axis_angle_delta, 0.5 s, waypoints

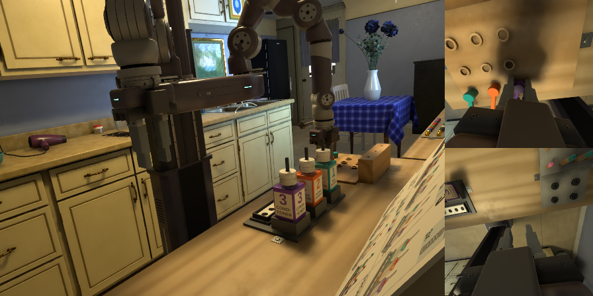R 285 -373 229, -1 1 -100, 1 -100 -1, 30. L 280 307 23, 1 1 -100, -32 -95 -1, 22. Base. Camera 715 -634 347, -69 69 -23, 72 68 -11

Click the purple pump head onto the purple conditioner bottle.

right position: 0.0 0.0 0.0
left position: 4.2 -15.8 10.2; rotation: -0.01 0.01 1.00 7.6; gripper: 1.4
base: 0.0 0.0 0.0
